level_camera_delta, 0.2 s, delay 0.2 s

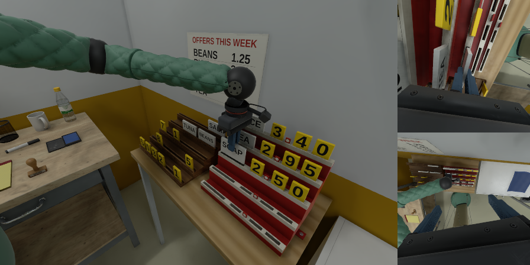R 210 -204 404, 0 100 0, 86 0 -51, 110. L 104 352 476, 0 100 0, -75 0 -66, 7. Camera 474, -1 53 85, 100 3 0

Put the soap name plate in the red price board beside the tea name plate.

R501500500 L502512499500500500493
